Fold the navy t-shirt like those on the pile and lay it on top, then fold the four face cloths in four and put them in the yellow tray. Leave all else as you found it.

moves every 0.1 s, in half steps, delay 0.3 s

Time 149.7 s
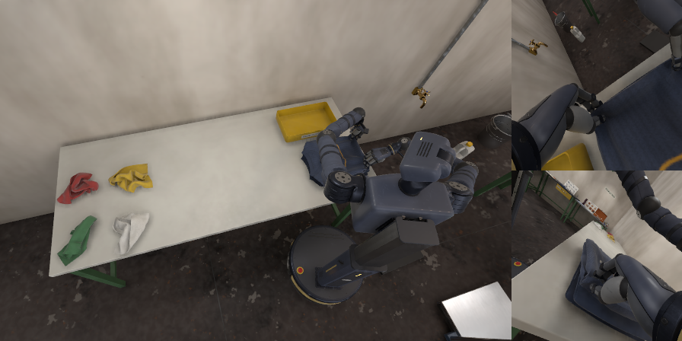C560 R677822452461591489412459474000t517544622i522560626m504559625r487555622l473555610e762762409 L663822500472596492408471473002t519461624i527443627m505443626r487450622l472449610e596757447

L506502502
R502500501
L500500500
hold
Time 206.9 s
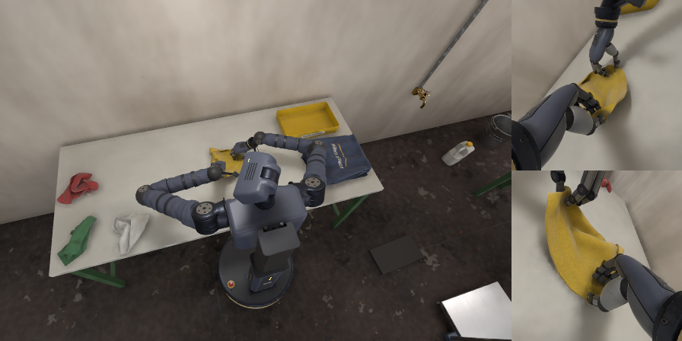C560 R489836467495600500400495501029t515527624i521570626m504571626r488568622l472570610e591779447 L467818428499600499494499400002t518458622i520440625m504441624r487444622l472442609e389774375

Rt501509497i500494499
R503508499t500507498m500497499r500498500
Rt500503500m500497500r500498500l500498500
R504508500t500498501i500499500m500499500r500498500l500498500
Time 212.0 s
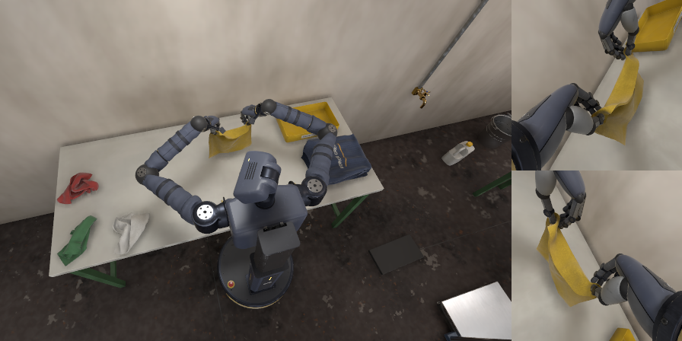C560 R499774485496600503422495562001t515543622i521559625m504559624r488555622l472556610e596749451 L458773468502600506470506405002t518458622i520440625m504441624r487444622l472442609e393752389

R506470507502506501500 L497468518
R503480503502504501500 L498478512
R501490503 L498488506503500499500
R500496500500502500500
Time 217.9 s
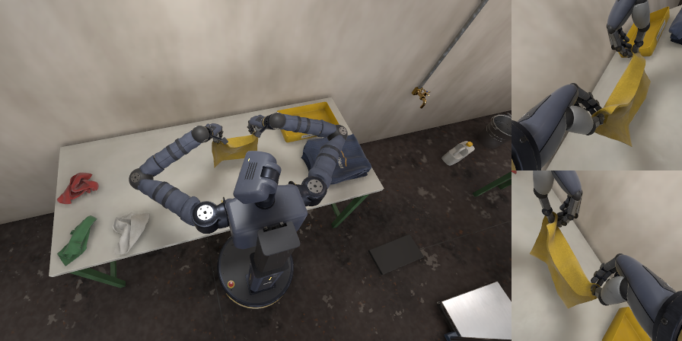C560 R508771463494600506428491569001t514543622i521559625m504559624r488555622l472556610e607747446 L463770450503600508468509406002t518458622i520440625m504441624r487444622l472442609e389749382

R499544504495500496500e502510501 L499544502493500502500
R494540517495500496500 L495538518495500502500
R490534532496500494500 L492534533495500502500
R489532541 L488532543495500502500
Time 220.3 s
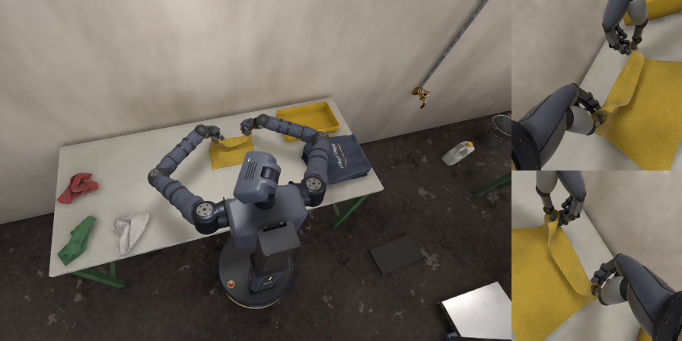C560 R498815497500600500428500569001t514543622i521558625m504559624r488555622l472556610e591765451 L454815484500600499468499405002t518458622i520440625m504441624r487444622l472442609e400768395

hold
hold
hold
hold
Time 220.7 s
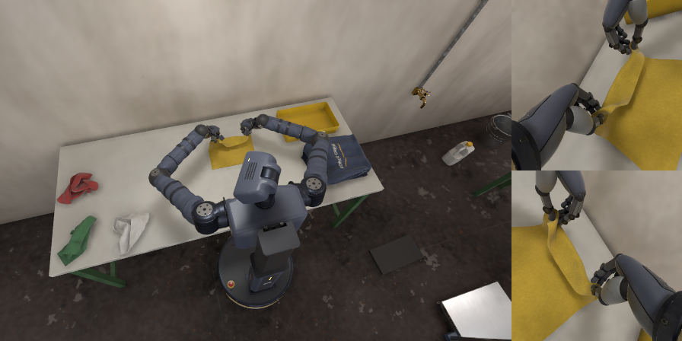C560 R498816497500600500428500569001t514543622i521558625m504559624r488555622l472556610e591765451 L453816485500600499468499405002t518458622i520440625m504441624r487444622l472442609e401769395

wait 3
R500500494501500503500 L500500494503500499500
R501502485503500503500 L501502485505500498500
R502504477505500504500 L502504477507500498500
R502506471506500507500 L502506471508500497500
R504510467505500508500 L504510467510500495500e478506468
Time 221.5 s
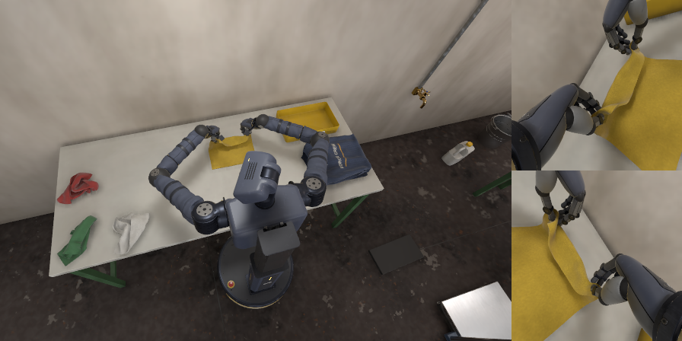C560 R498816497499600501428499569001t514543622i521558625m504559624r488555622l472556610e591766451 L454816484500600500468500405002t518458622i520440625m504441624r487444622l472442609e400769395

R506512468507500509500 L506514466510500495500
R508514469508500507500 L506518466510500497500
R509518469506500507500 L507518471510500497500
R509522471504500506500 L506520472508500497500
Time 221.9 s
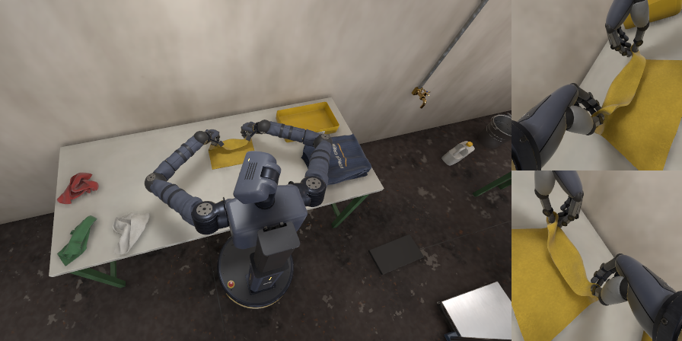C560 R499817491495600505428493569001t514543622i521559625m504559624r488555622l472556610e596768449 L454817479502600507468507406002t518458622i520440625m504441624r487444622l472442609e396771389

R508524473504500506500 L508524473508502497500
R508526473506500507500 L508526473507500498500
R509528476506500507500 L505528474507500498500
R509528478505500504500 L505528476508500497500
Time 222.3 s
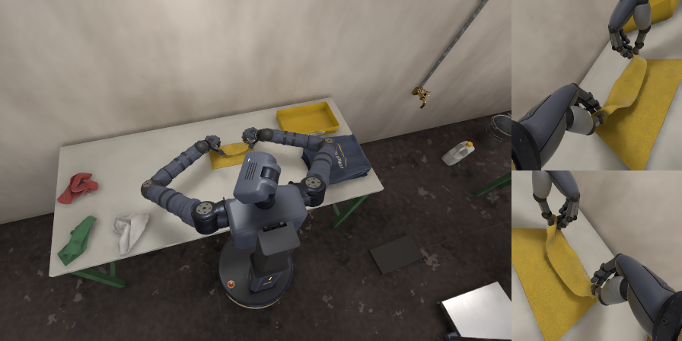C560 R500821485489599510429486569001t514543622i521559625m504559624r488555622l472556610e602772445 L456821472505599514468515406002t518458622i520440625m504441624r487444622l472442609e393774382

R506528479505500504500 L506530479508500497500
R505528481504500506500 L505528482505500498500
R506526485504500506500 L504526484505500498500
R504520489505500504500 L504520489505500498500
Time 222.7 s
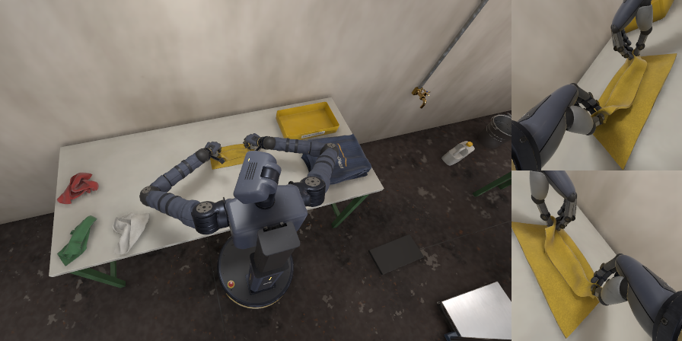C560 R502827480485598514430480568001t514543622i521559625m504559624r488555622l472556610e606778442 L457827467507598520468521407002t518457622i520440625m504441624r487444622l472442609e391779376

R503514493 L503514493504500500500
R501508496 L500508496
R500504500
L500500500
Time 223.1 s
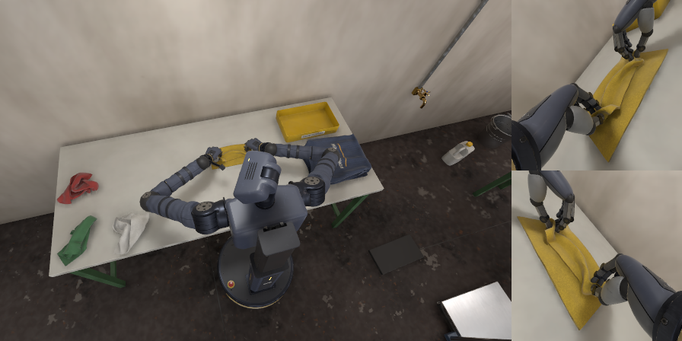C560 R503832477481597517430475567001t514543622i521559625m504559624r488555622l472556610e608783438 L458833464508597524469525408002t518457622i520440625m504441624r487444622l472442609e391783371

hold
hold
hold
R503500497498500499500t502508497i500492498 L499500497497500501500t498492497i500508498
R504500495495500496500t501500500i500497499m499500500r500503500l500504500 L498500493493500502500t498494498m500501500
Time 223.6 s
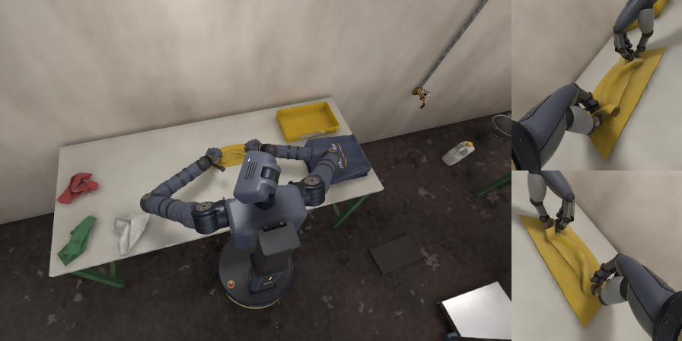C560 R503833476482597518430474567001t514543622i521559625m504559624r488555622l472556610e608783438 L458834463508597525469526409002t518457622i520439625m504441624r487444622l472442609e391784371

R507500494494500493500t501490502i500503500m500504501r500508500l500506500e498484510 L498498493490500503500t498498499i501505499m500499500r500498500l500498500
R506498496496500494500t501488502i500504500m500504501r500508500 L498498493492500503500t497506501i501500499m500497500r500494500l500494500
R506498496496500494500t501481502i500512501m500510501r500509500l500511500 L498498493493500502500t497517502i501492500m500491501r500489500l500489501
R507500494494500493500t500491501i500505501m500503500r500504500l500506500 L497498492493500502500t497512502i500496500m500496501r500494500l500493500
R505498493494500493500t500489500i500510500m500509500r500510500l500512500 L497498492492500503500t499517501i500488501m500490501r500491500l500490500
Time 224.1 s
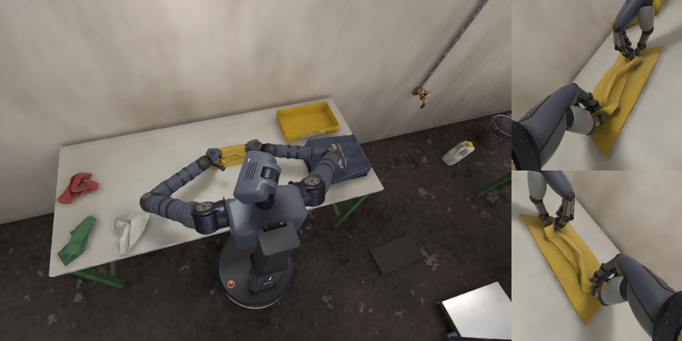C560 R504834475484598515430478568004t515541622i521559625m504560625r488558621l472560610e608782439 L458834462507598521469522408003t518458622i520440625m504440624r487443622l472442609e391783372

R505498493493500495500t500498500i500502500m500502500r500504500l500504500 L498500493490500503500t500505500i500497500m500498500r500496500l500496500
R506498496493500495500t500490500i500510500m500510500r500511500l500511499 L498500493490500503500t500511500i500490500m500490500r500490500l500489500e498484510
R506500496496500494500t500491500i500509500m500509500r500509500l500509499 L498498493493500502500t500509500i500491500m500491500r500489500l501490500
Lm500491500l500491500
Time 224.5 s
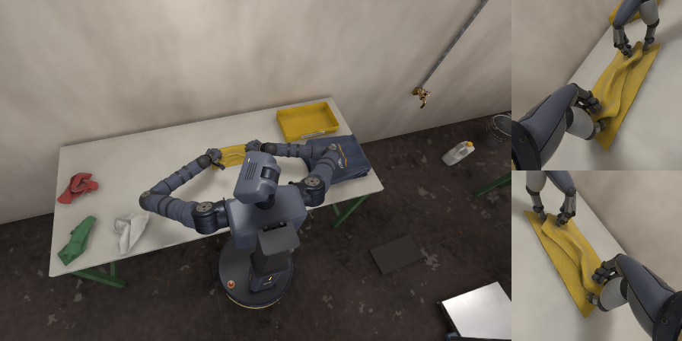C560 R505833474489599511429484568027t515525624i521568626m504568625r488567622l472569610e608779440 L457833460505599515468516407025t515473624i521434625m504433625r487434622l472432609e391781373

Ri500503500 L499500497
R500498500498500499500
hold
R500500500
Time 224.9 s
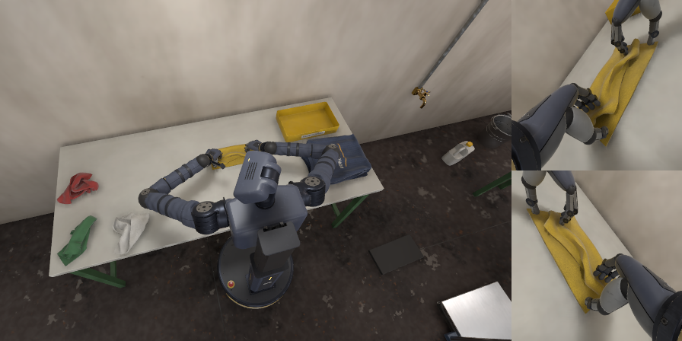C560 R507833473492599508428489569048t515515624i521579626m504578626r488579622l472581609e608778440 L457833459504599510468511406047t515484624i521422625m504422625r487422622l473420609e390779374

R500498500 L500498500
R500486500 L500486500
R500468500 L500470500
R501454498 L500456500499500502500
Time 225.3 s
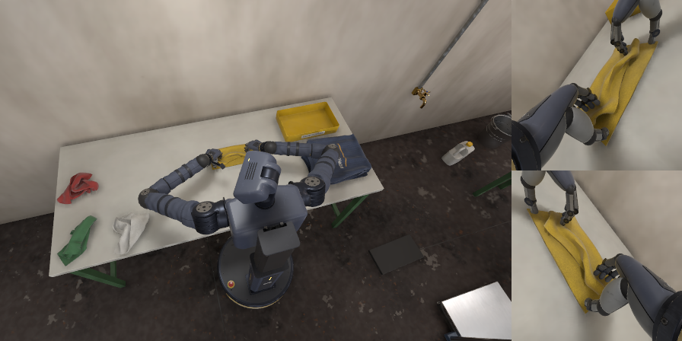C560 R506833473492599507428489569050t515514624i521579626m504579626r488579622l472582609e607778441 L457833459504599510468511406050t515486624i521421625m504420625r487420622l472418610e390779374

R500446500500496500500 L496446499499498502500
R501446503499486497500 L491440496497488501500
R504448501498478495500 L484442492494478500500
R506452502496474494500 L473444486492474499500
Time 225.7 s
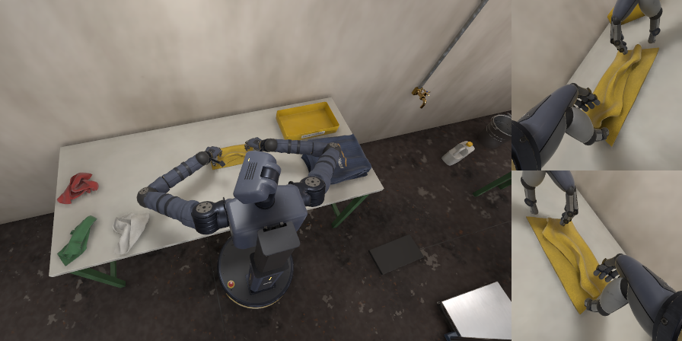C560 R506826473492599507428489569050t515514624i521579626m504579626r488580622l472582609e608775441 L457826459503599510468510406050t515486624i521421625m504420625r487420622l472418610e390777374

R509454505496474494500e506458507 L461446479493474502500
R512458507498474495500e509458504 L447450471493474502500
R514466508498474495500e508468501 L438454466493474502500
R516474508496474494500 L432462464493476502500
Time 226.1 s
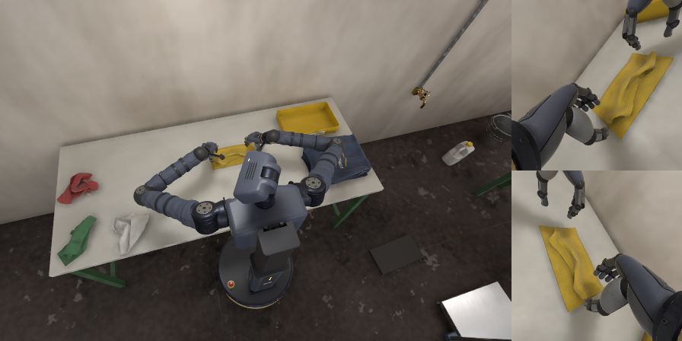C560 R508815473495600504417493556050t515514624i521579626m504579626r488580622l472582609e609767443 L452813456502600506484506401050t515486624i521421625m504420625r487420622l472418610e388772374

R516482508495478496500 L434472464493478502500
R514490508497484497500 L447482471496484500500
R511498504499488497500 L461488479497488501500
R506500502 L479494488
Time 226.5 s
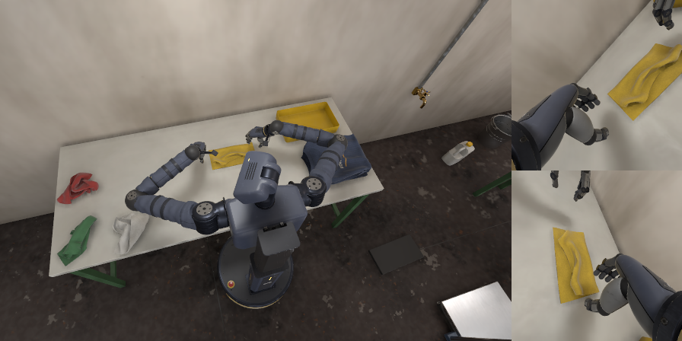C560 R511808475498600501408498539050t515514624i521579626m504579626r488580622l472582609e611760443 L438804448500600502503502400050t515486624i521421625m504420625r487420622l472418610e383765366

R502500501500498500500 L493498497
hold
hold
R494500504500506500500 L507502509
